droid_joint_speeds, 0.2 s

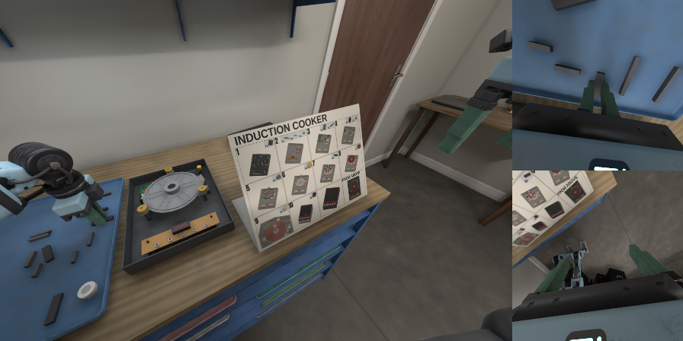R joints 24 128 17 103 130 -92 21, 402 -420 1155, 0 0 -100, 0 -100 0, 110. L joints 108 59 -83 88 -95 89 -42, 543 399 880, -1 0 -100, 95 32 -1, 13. Torso joints 394. Base. Camera 203 -11 1306, 75 -10 -65, -13 -99 0

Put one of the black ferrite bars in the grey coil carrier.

[0.01, -0.01, -0.01, 0.01, 0.00, 0.00, 0.00, 0.00, 0.15, 0.01, 0.08, 0.04, 0.07, 0.21, 0.02, 1.00, 0.000, 0.000, 0.000, 0.00]
